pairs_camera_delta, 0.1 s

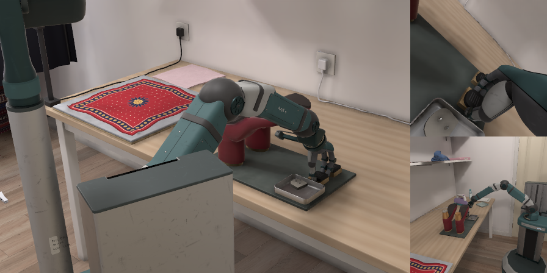R 335 110 1643, 3 90 43, 69 -33 64, 38, tips 15 19 124, 21 72 126, 4 73 126. Base. Camera 852, -4 -90 -43

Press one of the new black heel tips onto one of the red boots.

position x=+0 y=+0 z=+0 grip=-18 thumb thumb_x=+2 thumb_y=+20 thumb_z=-5 index index_x=+0 index_y=-12 index_z=-3 middle middle_x=+0 middle_y=-7 middle_z=-3 | base forward=+0 left=+0 turn_left=+0.0
